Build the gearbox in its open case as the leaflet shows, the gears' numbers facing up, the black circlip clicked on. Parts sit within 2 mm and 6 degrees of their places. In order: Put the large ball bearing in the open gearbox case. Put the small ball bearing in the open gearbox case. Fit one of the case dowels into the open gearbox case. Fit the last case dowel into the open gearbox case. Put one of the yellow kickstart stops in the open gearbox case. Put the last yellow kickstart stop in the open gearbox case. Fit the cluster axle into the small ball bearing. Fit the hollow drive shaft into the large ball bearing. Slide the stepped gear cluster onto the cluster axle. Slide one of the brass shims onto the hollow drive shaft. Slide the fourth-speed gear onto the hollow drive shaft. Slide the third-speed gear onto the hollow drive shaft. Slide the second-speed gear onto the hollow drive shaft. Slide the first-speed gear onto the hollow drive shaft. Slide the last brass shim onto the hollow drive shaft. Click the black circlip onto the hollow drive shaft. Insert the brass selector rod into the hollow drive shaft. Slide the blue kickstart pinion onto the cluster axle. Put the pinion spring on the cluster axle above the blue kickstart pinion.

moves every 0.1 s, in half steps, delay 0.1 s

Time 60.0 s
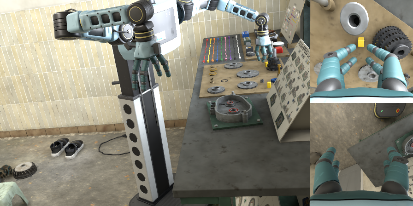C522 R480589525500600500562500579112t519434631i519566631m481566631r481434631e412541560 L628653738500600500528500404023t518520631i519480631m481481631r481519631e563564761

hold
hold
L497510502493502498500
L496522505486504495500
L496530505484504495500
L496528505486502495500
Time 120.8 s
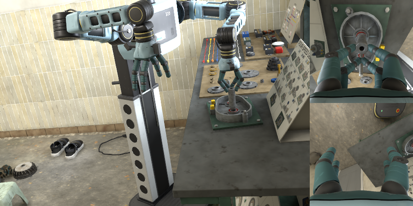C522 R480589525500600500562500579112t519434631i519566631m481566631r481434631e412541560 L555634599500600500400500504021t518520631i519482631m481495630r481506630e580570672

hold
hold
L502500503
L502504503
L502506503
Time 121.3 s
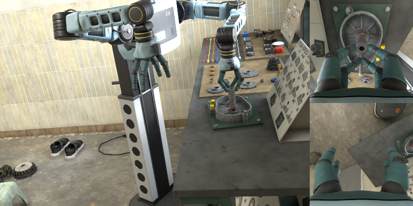C522 R480589525500600500562500579112t519434631i519566631m481566631r481434631e412541560 L556635599500600500400500504021t518520631i519482631m481495630r481506630e580570672

L500508503
L500508503
L498506504
hold
hold
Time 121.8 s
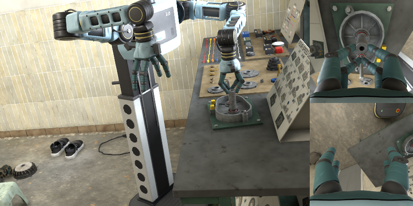C522 R480589525500600500562500579112t519434631i519566631m481566631r481434631e412541560 L556637599500600500400500504021t518520631i519482631m481495630r481506630e580571672

hold
L500506503
L500514503
L500514503
hold
hold
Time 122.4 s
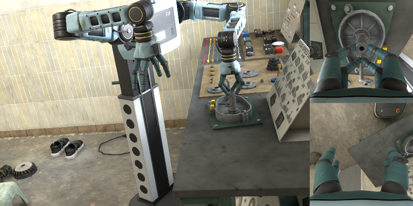C522 R480589525500600500562500579112t519434631i519566631m481566631r481434631e412541560 L556639599500600500400500504021t518520631i519482631m481495630r481506630e579572672

hold
L500500503500500500500t500494498i500511496m500509496r500491496
Lt500501500i500501500m500499500r500499500
Lt500502500i500498500m500498500r500502500
Lt500504500i500496500m500496500r500504500
Lt500510500i500490500m500485500r500516500
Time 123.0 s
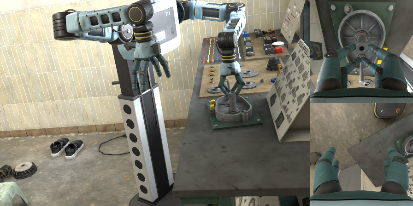C522 R480589525500600500562500579112t519434631i519566631m481566631r481434631e412541560 L556639599500600500400500504027t518522631i519480631m481492631r481508631e579572672

Lt500510500i500490499m500482500r500519500
Lt500504500i500495500m500485500
Lt500498500m500491500
Li500501500
hold
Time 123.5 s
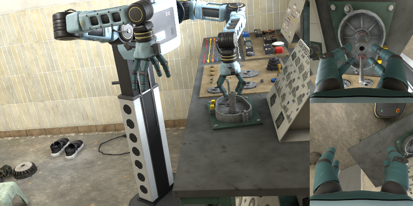C522 R480589525500600500562500579112t519434631i519566631m481566631r481434631e412541560 L556639599500600500400500504040t518528631i519472631m481474631r481526631e579572672

hold
L500472503t500502500i500498500m500496500r500504500
L502442506
L511414522500498500500m500497500
L524404542
L544428572500496500500
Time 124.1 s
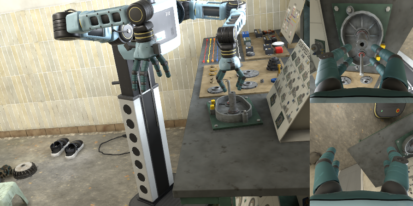C522 R480589525500600500562500579112t519434631i519566631m481566631r481434631e412541560 L557630600500600500400500503043t518529631i519471631m481470631r481530631e582567675

L563460596500494500500
L573490613501492502500
L578506619503492500500
L578512622503492500500
L578514622
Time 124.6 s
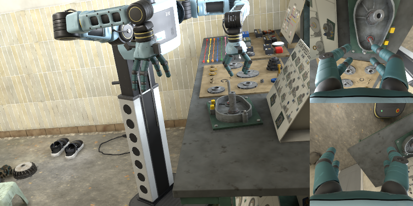C522 R480589525500600500562500579112t519434631i519566631m481566631r481434631e412541560 L570624620500600499400500499043t518530631i519471631m481470631r481530631e589565698

L578516622503494500500
L579516623503492500500
L577518625503492500500
L577518625502492499500
L579516623502492499500
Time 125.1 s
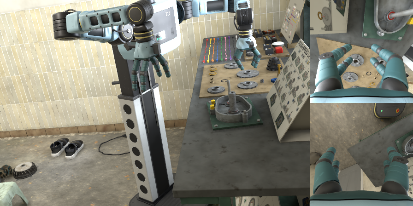C522 R480589525500600500562500579112t519434631i519566631m481566631r481434631e412541560 L586627644500600499400500494043t518530631i519471631m481470631r481530631e588566724

L579516623502492499500
L578516622
L578516622500494500500
L576514620500492500500
L576514620502492499500
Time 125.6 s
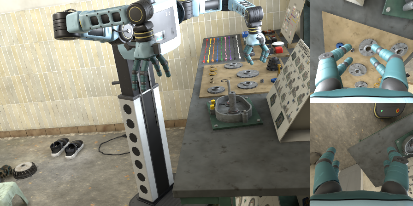C522 R480589525500600500562500579112t519434631i519566631m481566631r481434631e412541560 L602631669500600499401500489043t518530631i519471631m481470631r481530631e579566744

L576514620502492499500
L576514620502492499500
L576514620502492499500
L576514620502492499500
L576514620502494499500
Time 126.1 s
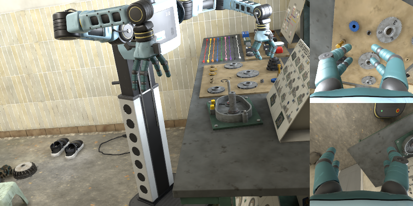C522 R480589525500600500562500579112t519434631i519566631m481566631r481434631e412541560 L619634693500600499401500484043t518530631i519471631m481470631r481530631e572565754

L576516620502494499500
L574520617502494499500
L571526610502492499500
L554536584
L535544556
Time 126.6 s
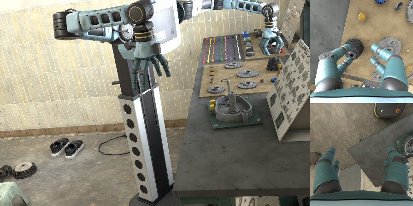C522 R480589525500600500562500579112t519434631i519566631m481566631r481434631e412541560 L634638717499600499402499479043t518530631i519471631m481470631r481530631e570565755

L517534529
hold
L501506504
hold
hold
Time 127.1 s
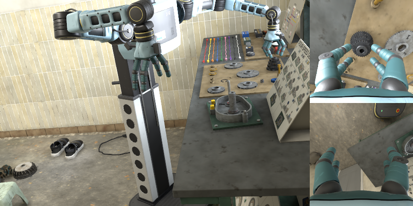C522 R480589525500600500562500579112t519434631i519566631m481566631r481434631e412541560 L638643722500600500402500478043t518530631i519471631m481470631r481530631e571566754

hold
hold
L497498500
L495498496
hold
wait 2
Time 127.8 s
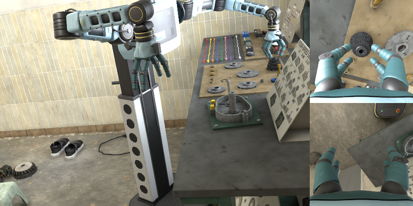C522 R480589525500600500562500579112t519434631i519566631m481566631r481434631e412540560 L637643722500600500402500478043t518530631i519471631m481470631r481530631e571566754

hold
L498512501
L498522501
L498528501
L498528501
L498522501
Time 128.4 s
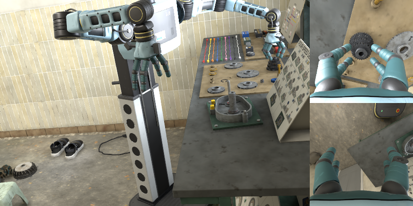C522 R480589525500600500562500579112t519434631i519566631m481566631r481434631e412540560 L637647722500600500402500478043t518530631i519471631m481470631r481530631e572567753

L498514501
L498508501
hold
hold
hold
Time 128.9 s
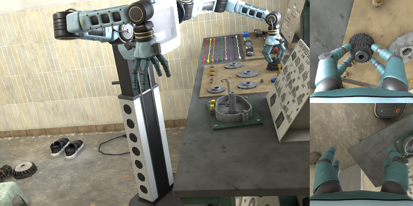C522 R480589525500600500562500579112t519434631i519566631m481566631r481434631e412541560 L638650722500600500402500478043t518530631i519471631m481470631r481530631e573567752

Lt500495500i500505500m500505500r500496500
hold
Li500505500m500505500r500496500
Lt500496500i500505500m500505500r500496500
Lt500496500i500505500m500505500r500496500
Lt500501500i500505500m500501500r500496500
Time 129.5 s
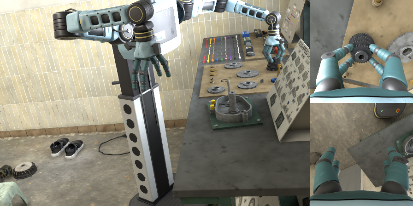C522 R480589525500600500562500579112t519434631i519566631m481566631r481434631e412540560 L637650722500600500402500478030t519524631i519477631m481476631r481525631e573567752

Lt500499500i500501500m500502500r500499500
Lt500490497i500515495m500516495r500486496
Lt500480493i500528488m500530488r500472489
Lt500474489i500536480m500538480r500463481
L496492501t500476490
L496468501t499478490
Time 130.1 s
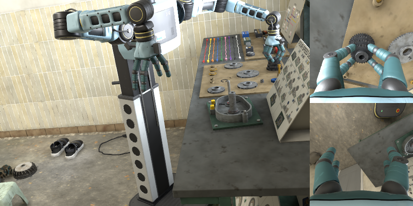C522 R480589525500600500562500579112t519434631i519566631m481566631r481434631e412541560 L638650722500600500402500478022t520519630i519481630m481479631r481523630e573567752

L496438498t498479491r500465482
L491402482t498480491
L480376457499502498500
L465388424500506500500
L454414397500508500500
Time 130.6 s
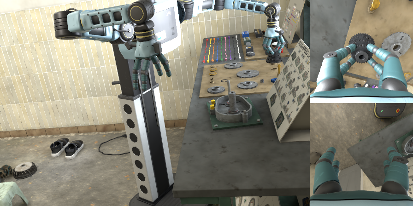C522 R480589526500600500562500579112t519434631i519566631m481566631r481434631e412541560 L635633717500600500402500479022t520519629i519481630m481479631r481523630e570564755

L448442376500510500500
L447458367500510500500
L444462364498510501500
L441466364498510501500
L440466365498510501500e544504442
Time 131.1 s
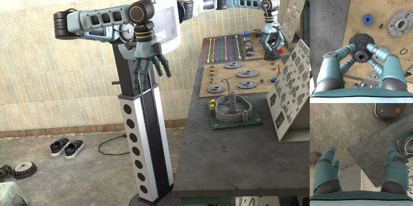C522 R480589525500600500562500579112t519434631i519566631m481566631r481434631e412540560 L625625690500600500401500486022t520519629i519481630m481479631r481523630e575565749

L440466365500510500500e547502429
L441466366500510500500e546500422
L443466365500510500500e545502413
L441466366498510501500e541500409
L443466365497510500500e538498398
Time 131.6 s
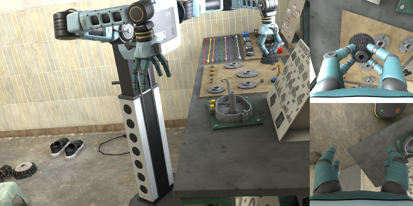C522 R480589525500600500562500579112t519434631i519566631m481566631r481434631e412540560 L614620662500600501400500493022t520519629i519481630m481479631r481523630e585566733

L441466366497510500500e531498396
L442466368499512498500e527494384
L442464368500512500500
L444466374500510500500
L450470392497508500500t498480492i501533482m501535481r501465482
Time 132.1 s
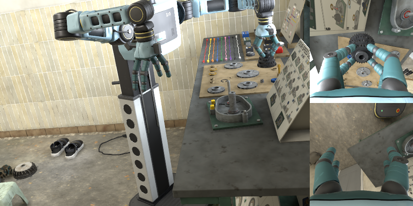C522 R480589525500600500562500579112t519434631i519566631m481566631r481434631e412541560 L603614635500600501400500501022t520519629i519481630m481479631r481523630e590565710

L461476416497506500500i501533482m501536481r501465482
L475482451i501533481m501536480r501465481
Li501533481m501536480r501465481
L495492496i501533481m501536480r501465481
Li502533482m502535481r502465482
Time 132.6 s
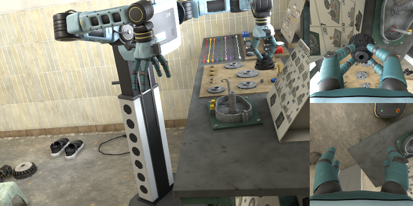C522 R480589525500600500562500579112t519434631i519566631m481566631r481434631e412541560 L598612623500600500400500503022t520519630i519481630m481479631r481523630e589564700

Li502533482m502535481r502465482
Li502533481m502535480r502465481
L497492502i502533481m502536480r502465481
Li502533481m502536480r502465481
L498492507i502533482m502535481r502465482
L498492507i502533482m502535481r502465482
Li502533481m502535480r502465481
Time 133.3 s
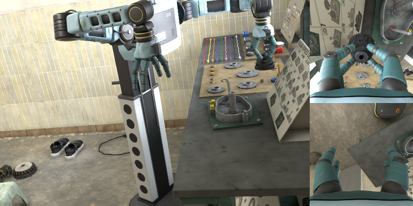C522 R480589525500600500562500579112t519434631i519566631m481566631r481434631e412541560 L598612623500600500400500503022t520519630i519481630m481479631r481523630e590564700

Li502533481m502535480r502465481
Li502533481m502535480r502465481
Li502533482m502535481r502464482
Li502533482m502535481r502464481
Li502533482m502535481r502464481 B498497500
Lt498480492i502533482m502535481r502464481 B490489499
Li502533482m502535481r502464481 B480478499
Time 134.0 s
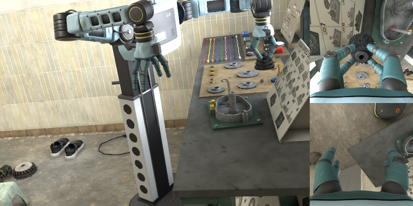C522 R480589525500600500562500579112t519434631i519566631m481566631r481434631e409541560 L597613623500600500400500503022t520519630i519481630m481479631r481523630e587564699

L486486501i502533482m502535481r502464481 B472469498
Li502533482m502535481r502464481 B466462497
Li502533482m502535481r502465481 B463458497
Li502533482m502535481r502464481 B463458497
Li503533482m503535481r503464481 B467462497
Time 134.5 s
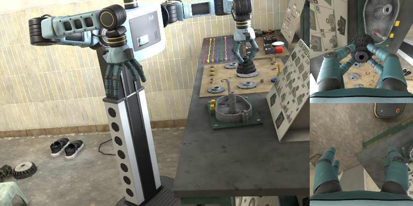C522 R452589520500600500562500578112t519434631i519566631m481566631r481434631e381541556 L570612618500600500400500504022t520520630i519481630m481479631r481522630e561564694

Li503533482m503535481r503464481 B473470498
Li503533482m503535481r503464481 B482480499
Li503533482m503535481r503464481 B492491499
Li503533482m503535481r503464481
Li503533482m503535481r503464481
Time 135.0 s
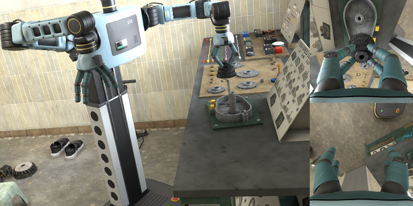C522 R435589517500600500563499578112t519434631i519566631m481566631r481434631e369541554 L555612614500600500400500505022t520520630i519481630m481479631r481522630e548564691

L500494503i503533482m503535481r503464481
Li503533482m503535481r503464481
Li503533482m503535481r503464481
Li503533482m503535481r503464481
Li503533482m503535481r503464481
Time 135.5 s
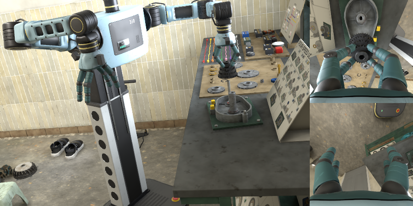C522 R436589517500600500563500578112t519434631i519566631m481566631r481434631e368541554 L555612614500600500400500505022t520520630i519481630m481479631r481522630e549564691

Li503533482m503535481r503464481
Li503533481m503535480r503464480
Li503533481m503535480r503464480
Li503533481m503535480r503464480
Li503533481m503535480r503464480
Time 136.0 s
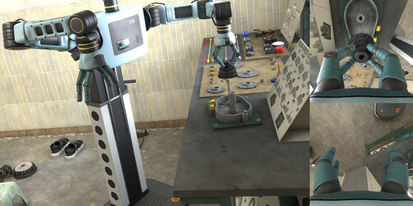C522 R437589517500600500563500578112t519434631i519566631m481566631r481434631e369541554 L556612614500600500400500505022t520520630i519481630m481479631r481522630e549564691

L498494504i503533481m503535480r503464480
L500504507i503533481m503535480r503464480
L502514513500498500500i503533481m503535480r503464480
L502512513i503533481m503535480r503464480
L500504510i504533481m503535480r503464480
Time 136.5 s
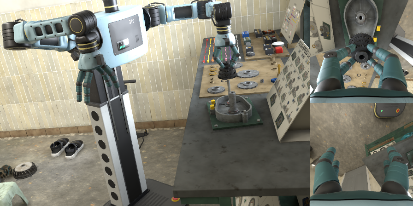C522 R436589517500600500563500578112t519434631i519566631m481566631r481434631e369541554 L556614615500600500400500504022t520520630i519481630m481479631r481522630e549565692

Li504533481m504535480r504464480
Li504533481m504535480r504464480
Li504533481m504535480r504464480
Li504533481m504535480r504464480
L500496503t497481492i504533481m504535480r504464480
L500500503i504533481m504535480r504464480
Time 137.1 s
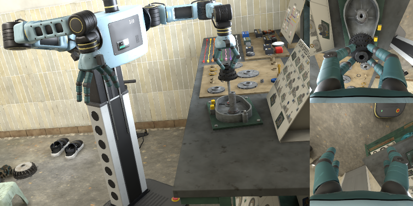C522 R436589517500600500563500578112t519434631i519566631m481566631r481434631e369541554 L556615615500600500400500504022t519520630i519481630m481479631r481522630e549565692

L500504503i504533481m504535480r504464480
L498506501t498480492i504533482m504535480r504464480
L498506501i504533482m504535480r504464480
L497506502i504533482m504535480r504464480
L498504504i504533482m504535480r504464480
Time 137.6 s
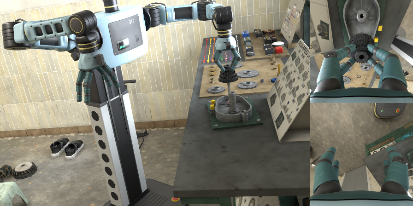C522 R436589517500600500563500578112t519434631i519566631m481566631r481434631e369541554 L556618615500600500400500504022t519520630i519481630m481479631r481522630e549566692

L498500504i504533482m504535480r504464480
Li504533482m504535480r504464480
Li504533482m504535480r504464480
Li504533482m504535480r504464480
Li504533482m504535480r504464480
L497494502i504533482m504535480r504464480
L498506504i504533482m504535480r504464480
L498522504i504533482m504535480r504464480
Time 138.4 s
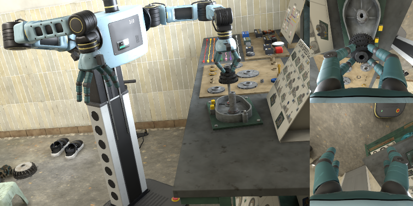C522 R436589517500600500563500578112t519434631i519566631m481566631r481434631e369541554 L556619615500600500400500504022t519520630i519481630m481479631r481522630e549567692

L498540504i504533482m504535480r504464480
L498552504i504533482m504535480r504464480
L498562501i504533482m504535480r504464480
L498564501i504533482m504535480r504464480
L498566504i504533482m504535480r504464480
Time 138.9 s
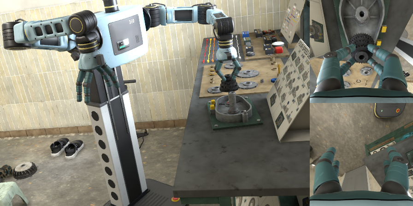C522 R436589517500600500563500578112t519434631i519566631m481566631r481434631e369541554 L556631615500600500400500504022t519520630i519481630m481479631r481522630e548572692

L498562504i504533482m504535480r504464480
L498552504i504533482m504535480r504464480
L498540504i504533482m504535480r504464480
L498522504i504533482m504535480r504464480
Li504533482m504535480r504464480
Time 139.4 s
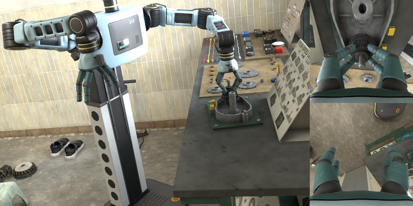C522 R436589517500600500563500578112t519434631i519566631m481566631r481434631e369541554 L556643615500600500400500504022t519520630i519481630m481479631r481522630e547576691

Li504533482m504535480r504464480
Li504533482m504535480r504464480
Li504533482m504535480r504464480
Li504533482m504535480r504464480
L498500501t498483495i502527487m503529487r502471487
Lt499496501i503516496m503518495r503482495
Lt499515505i502487505m502490505r502509505
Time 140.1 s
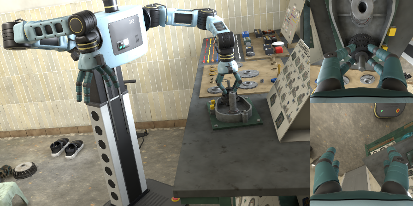C522 R436589517500600500563500578112t519434631i519566631m481566631r481434631e369541554 L556643615500600500400500504023t519520630i519481630m481479631r481523630e547576691

Lt499536503i501461503m501469503r501535503
Lt500536500i500459501m500463501r500542499
L500502503t500527496i500465496m500468497
Lt500515496m500478496
Li500490497m500488497
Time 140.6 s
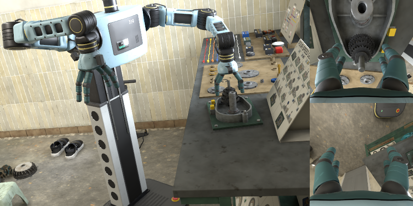C522 R436589517500600500563500578112t519434631i519566631m481566631r481434631e369541554 L556643615500600500400500504103t518560632i519440633m481443633r481562632e547577691

hold
L499500516500498500500t500489500i500510500m500510499r500490500
L500504540500494500500t500488500r500488500
L500508573500490500500t500489500i500511500m500511500r500489500
L500510606500486500500t500489499i500510499m500511499r500490499
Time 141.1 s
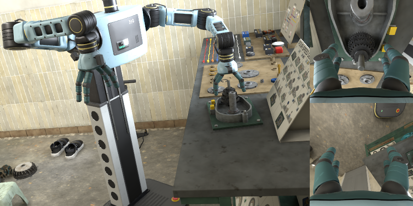C522 R436589517500600500563500578112t519434631i519566631m481566631r481434631e369541554 L556644618500600500400500502094t518555631i519444632m481444631r481556632e548577696

L500512628500484500500t500488496i500510499m500511498r500489499
L501514640501482502500t500488491i500510496m500511494r500489495
L501516643501480502500t500483482i500511488m500514486r500487487
L499518644501480502500t500486484i500517482m500516483r500483482
L499518644501480502500t500489488i500515484m500513485r500486485
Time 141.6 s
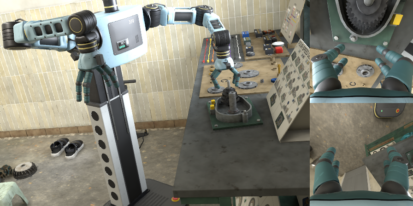C522 R436589518500600500563500578112t519434631i519566631m481566631r481434631e369541554 L557646644501600499400501490057t519533618i519460625m481462623r481539624e544575721

L500516646501480502500t500496496i500511488m500509490r500490489
L500516646501480502500t500498498i500504495m500504496r500496496
L500516646503482500500i500502497m500503497r500498497
L499516644503482500500t500499499i500502499m500502499r500499499
L499516644501482502500t500496498i500505498m500505498r500495498
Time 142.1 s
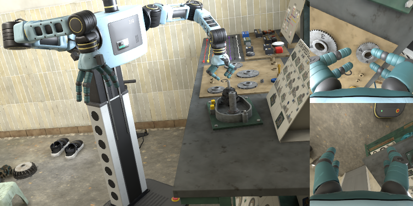C522 R436589518500600500563500578112t519434631i519566631m481566631r481434631e369541554 L557650674500600500403500477036t519526610i519474611m481474610r481526611e532568744

L498514642501480502500t500499499i500502499m500502499r500498499
L501516643500480500500t500501500i500500499m500499499r500500499
L499516644502480499500m500498500e422464557
L501516643502482499500e425468547
L499514641500482500500r500501500e427472540
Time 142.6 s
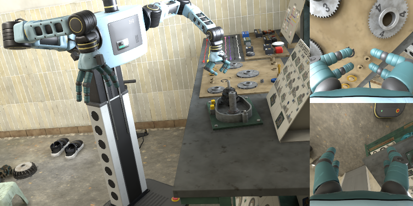C522 R436589518500600500563500578112t519434631i519566631m481566631r481434631e369541554 L557654703500600500407500463034t519525609i519475609m481475609r481525609e516560758

L498514642501482502500
L498514642501480502500
L498516642502480499500
L499516641502480499500
L499516641502482499500e466492511
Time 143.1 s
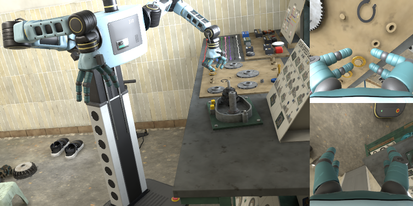C522 R436589518500600500563500578112t519434631i519566631m481566631r481434631e369541554 L557657732500600499413500451034t519525609i519475609m481475609r481525609e504555763

L500512628502484499500e472498509
L500510608502486499500e478500507
L498508577502490499500e488502504
L498504544
hold
